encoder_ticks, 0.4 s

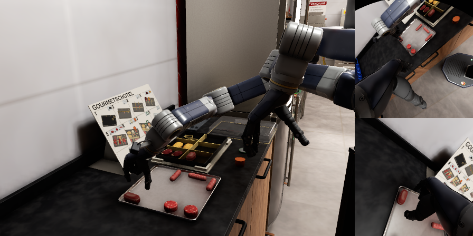R joints -6 71 -71 45 26 -87 88, 654 -28 73, 1 0 -100, 77 -63 0, 42, tips 15 8 125, 15 86 125, 6 44 74, -10 40 66, -22 39 60. L joints -61 97 58 125 -100 -114 -100, 304 186 272, -30 22 -93, -76 53 37, 96, tips 15 12 123, 21 -106 124, 4 -106 125, -13 -107 122, -28 -104 102. Torso joints 670. Base. Camera 567 792 549, -5 -95 -31, -100 6 -3
1984,2856,1237,2558,2347,1058,3052,42,15,8,125,15,86,125,6,44,74,-10,40,66,-22,39,60,1351,3157,2707,3472,911,753,912,96,15,12,123,21,-106,124,4,-106,125,-13,-107,122,-28,-104,102,670,0,0,2048

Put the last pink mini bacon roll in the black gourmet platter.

1957,2855,1243,2489,2351,1114,3018,42,15,8,125,15,86,125,6,44,75,-10,40,67,-21,39,59,1351,3157,2707,3472,912,753,912,96,15,12,123,21,-106,124,4,-106,125,-13,-107,122,-28,-104,102,670,0,0,2048
